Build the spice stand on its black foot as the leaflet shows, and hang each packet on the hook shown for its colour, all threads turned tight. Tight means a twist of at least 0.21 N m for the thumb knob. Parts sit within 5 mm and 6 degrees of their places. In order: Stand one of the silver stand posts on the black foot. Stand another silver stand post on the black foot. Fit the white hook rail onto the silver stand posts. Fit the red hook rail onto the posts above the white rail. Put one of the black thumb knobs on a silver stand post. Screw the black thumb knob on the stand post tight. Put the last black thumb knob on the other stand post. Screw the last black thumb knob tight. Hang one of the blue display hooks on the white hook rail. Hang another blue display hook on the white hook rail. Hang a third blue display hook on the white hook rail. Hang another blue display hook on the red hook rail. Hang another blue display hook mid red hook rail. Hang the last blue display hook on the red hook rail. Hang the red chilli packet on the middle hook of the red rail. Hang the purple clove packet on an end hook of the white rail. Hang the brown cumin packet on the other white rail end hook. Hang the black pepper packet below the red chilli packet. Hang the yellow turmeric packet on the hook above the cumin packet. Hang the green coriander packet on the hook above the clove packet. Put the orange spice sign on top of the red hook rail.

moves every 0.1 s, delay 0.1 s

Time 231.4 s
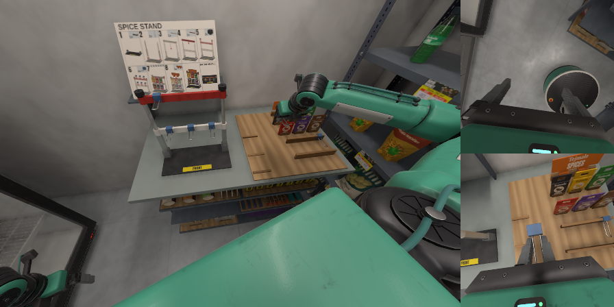C549 R549598388493585552599499515019e637558318 L368669249500600499590500544110e347563174 E474549

R453473485
R453472486499500500500
R453473485
R453473486
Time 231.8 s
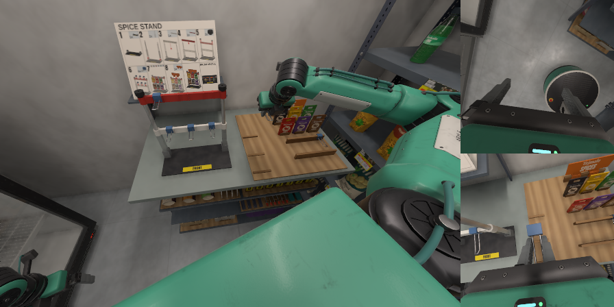C549 R531588383492585552599499515019e627556330 L368669249500600499590500544110e347563174 E474549

R452473487e454489538
R450475488e451487536
R449477490e447485533
R449481491e446486529
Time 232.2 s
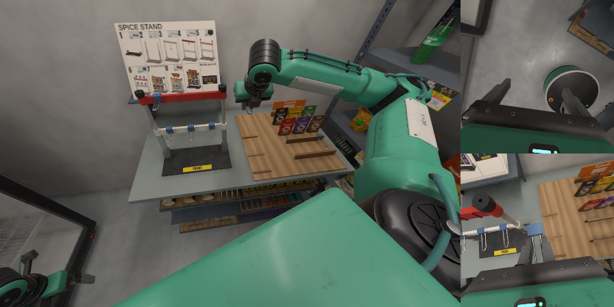C549 R511577378492586551599500515019e609552346 L368669248500600499590500544110e347563174 E474549

R448481494
R447485496
R446486497499500501500
R445489498
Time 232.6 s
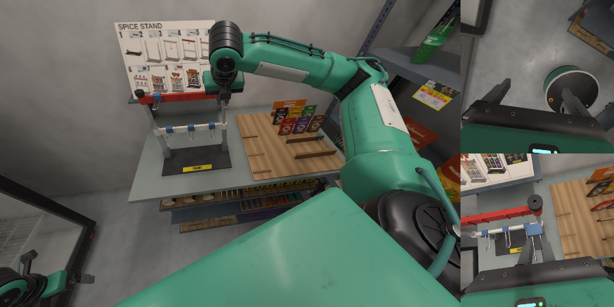C549 R488571375492586551599500515019e586546357 L369669248500600500590500544110e347563174 E474549

R446490499e444490510
R448491501e447489506
R453491503e453491503
R464496509e463496501
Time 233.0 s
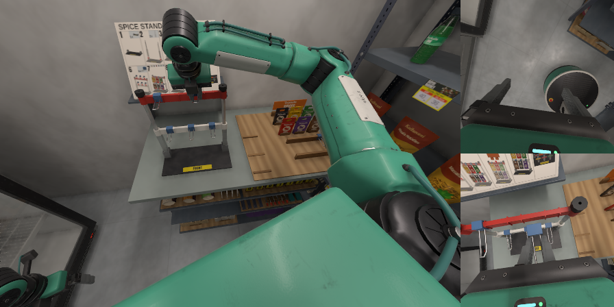C549 R463567376492586550599500515019e558541361 L369669248500600500590500544110e347563174 E474549

R475501515e475500500
R485504518
R492503517
R497502510
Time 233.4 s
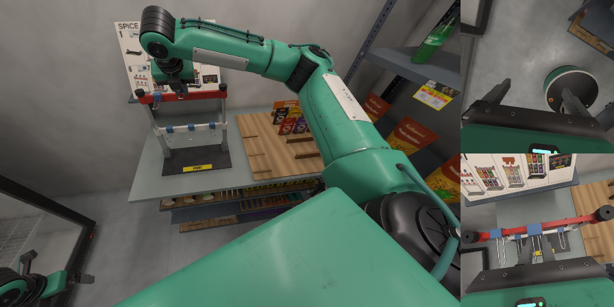C549 R455567382492586550599500515019e550541361 L369669248500600500590500544110e347563174 E474549

R500500503500500500500
hold
hold
hold
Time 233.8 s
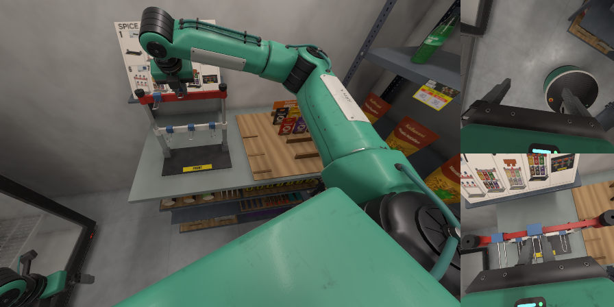C549 R454568383492586550599500515019e550542361 L369669248500600500590500544110e347563174 E474549

hold
R503500500
R504500499
hold
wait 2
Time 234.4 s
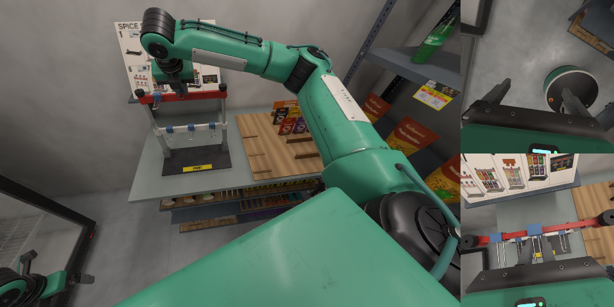C549 R455568383492586550599500515019e550542361 L369669248500600500590500544110e347563174 E474549

R501500500
R501502500
R501504500
R501504500
R501504500
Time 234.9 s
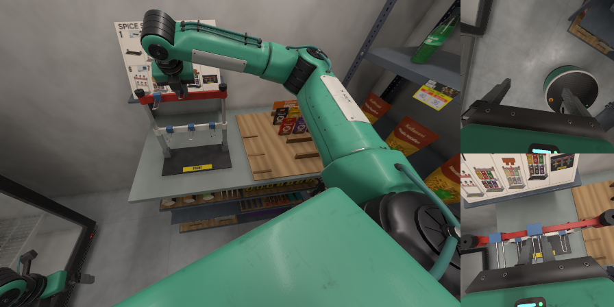C549 R455569383492586550599500515019e550543361 L369669248500600500590500544110e347563174 E474549

R501505500
R502505500
R502505499
R502505499
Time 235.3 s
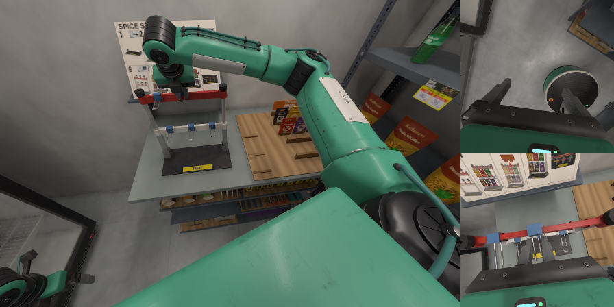C549 R455571384492586550599500515019e550544361 L369669248500600500590500544110e347563174 E474549

R501505499
R501505500
R501505500
R502505499
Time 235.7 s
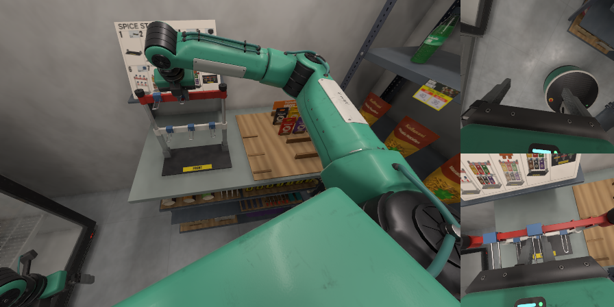C549 R454574384492586550599500515019e551545362 L369669248500600500590500544110e347563174 E474549

R502505499
R502504499
hold
hold
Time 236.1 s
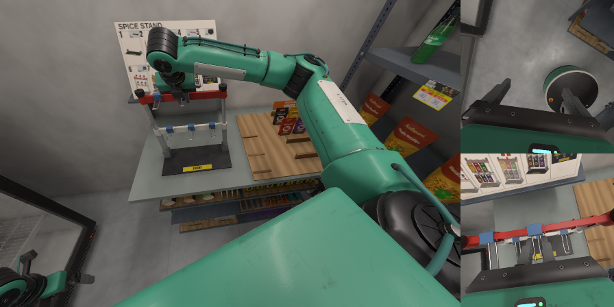C549 R454575384492586551599500515019e551546362 L369669248500600500590500544110e347563174 E474549

hold
R502499500500500500500
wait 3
R501499499500500500515
hold
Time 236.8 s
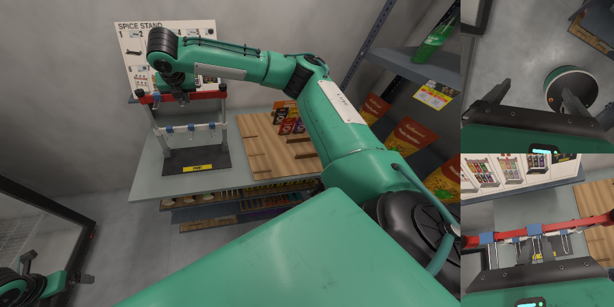C549 R455575384492586551599500515019e551546362 L369669248500600500590500544110e347563174 E474549

hold
hold
R502498499
R503493495
R505486490
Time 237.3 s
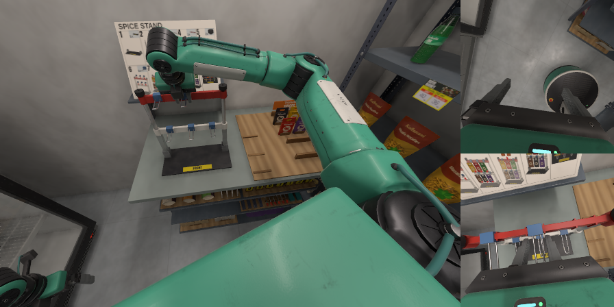C549 R455575383492586551599500515034e551546362 L369669248500600500590500544110e347563174 E474549

R513479485
R525477484
R540488489
R551503496
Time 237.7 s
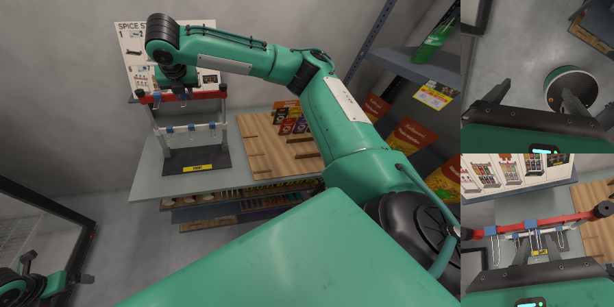C549 R461567378492586551599500515034e559543361 L369669248500600500590500544110e348563174 E474549

R556511501e552509495
R557513501e554508491
R556512500
R555512499
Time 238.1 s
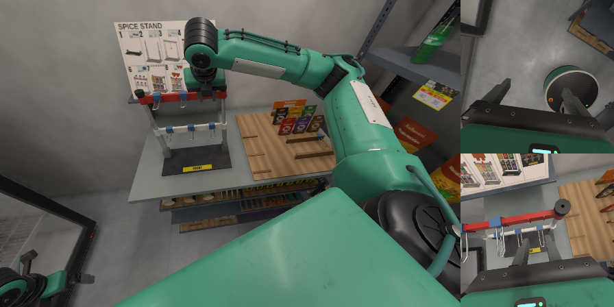C549 R481571378492586551599500515034e575546359 L369669248500600500590500544110e347563174 E474549

R555511500
R555512501
R555513501
R555514502e553507468
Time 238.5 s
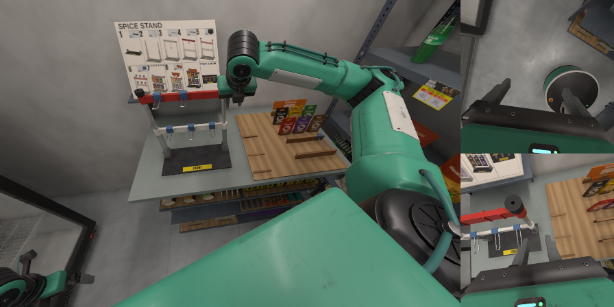C549 R506577379492586551599500515034e604552348 L369669248500600500590500544110e347563174 E474549

R554515502e551507465
R553515503e548507462
R552517504501500499500e544505460
R552520506
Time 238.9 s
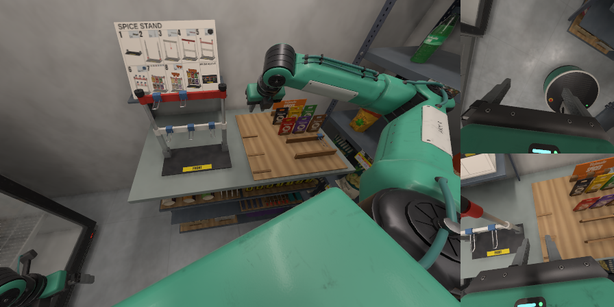C549 R525583380492586551599500515034e620554337 L368669249500600500590500544110e347563174 E474549

R551520506
R550521507
R550522508
R549524509
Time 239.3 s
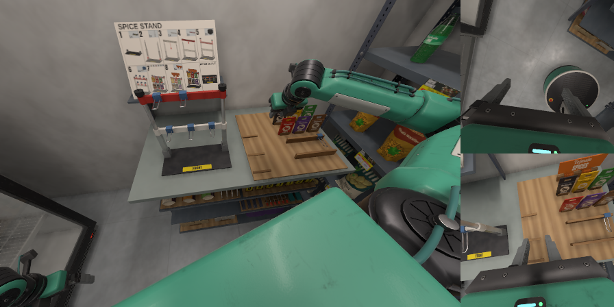C549 R549593384493585552599499515034e639556314 L368669249500600500590500544110e347563174 E474549

R549524509
R548524510501500501500
R548524510
R548525509
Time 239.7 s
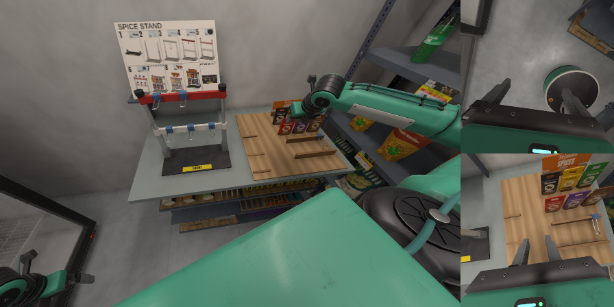C549 R570603388492585552599499516034e647555298 L368669249500600500590500544110e347563174 E474549

R548524509
R548524510e506499481
R548524510
R548524510501501500500
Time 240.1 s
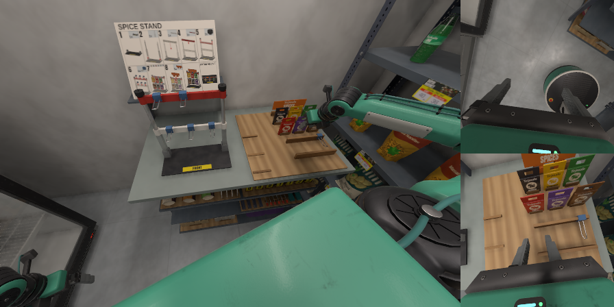C549 R587613392492585552599499516034e649553291 L368669249500600500590500544110e346563174 E474549

R548525509
R548525510
R548524510
R547524510501500500500
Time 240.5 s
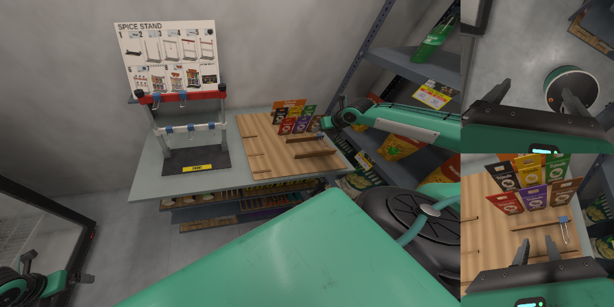C549 R610625397493585552599499515034e650552286 L368669249500600500590500544110e346563174 E474549

R542527510
R534529510e498506510
R519525508
R507519506
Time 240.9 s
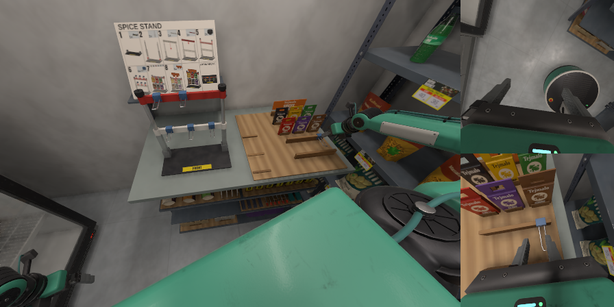C549 R626637402492585553599499516034e649553290 L368669249500600500590500544110e346563174 E474549

R501510502
hold
hold
R500499498
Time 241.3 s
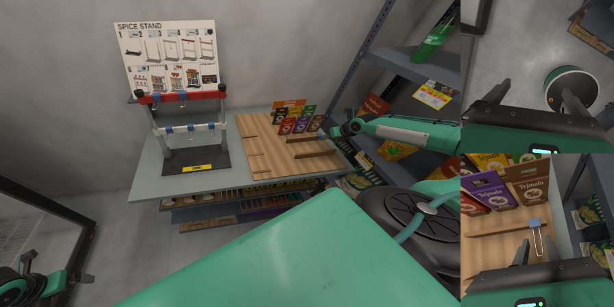C549 R627641403493585553599499516034e649554291 L368669249500600499590500544110e346563174 E474549

hold
R500503502
R499509506
R498515509
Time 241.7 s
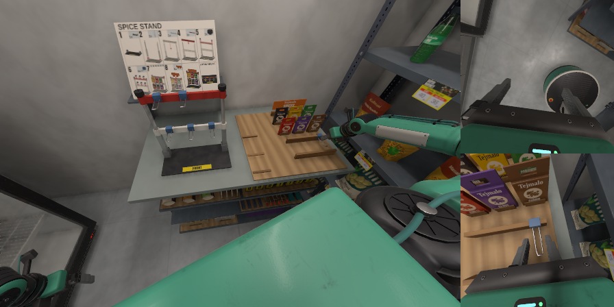C549 R627642404493585553599499515034e648554294 L368669249500600500590500544110e346563174 E474549

R497517511
R499516510
R499513508
R499508504501500500500
